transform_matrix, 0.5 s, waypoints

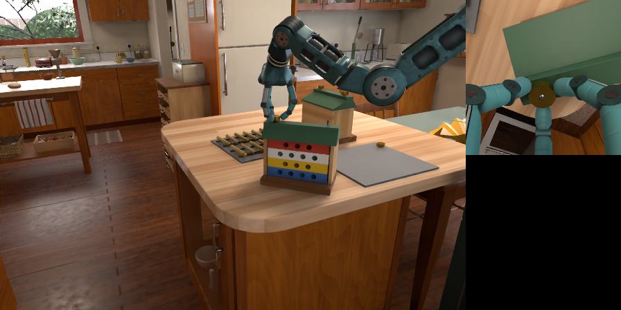R 413 -412 1121, -1 0 -100, 3 100 0, 29, tips 0 -24 151, 19 11 151, -20 11 151. Base. Camera 886 432 1377, -34 -87 -37, -92 38 -3
matrix: -0.999 0.033 -0.008 0.413 0.033 0.999 0.002 -0.412 0.008 0.002 -1.000 1.121; gripper: 0.029; thumb: 0.000 -0.024 0.151; index: 0.019 0.011 0.151; middle: -0.020 0.011 0.151
base: 0.000 0.000 0.000

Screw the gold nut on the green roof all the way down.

matrix: -0.898 -0.440 -0.001 0.413 -0.440 0.898 -0.003 -0.414 0.002 -0.002 -1.000 1.121; gripper: 0.032; thumb: 0.000 -0.024 0.152; index: 0.020 0.012 0.152; middle: -0.022 0.012 0.152
